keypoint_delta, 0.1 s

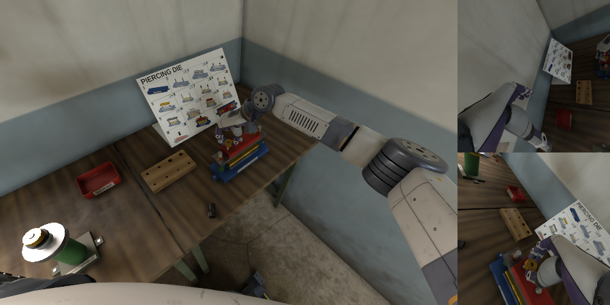R 0 508 465, 0 100 0, -94 0 33, 21, tips 15 29 125, 23 65 125, 6 65 125, -10 43 56, -22 42 51. L -461 138 307, 0 100 0, -16 0 -99, 96, tips 15 12 123, 21 -106 124, 4 -106 125, -13 -107 122, -28 -104 102. Base. Head 9 51. Camera 1518, 0 77 63, 100 0 0

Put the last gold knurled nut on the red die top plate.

R499501499484500505512500495t501511497i499495499m501495498r500499500l501499501 L500500500 B500500500
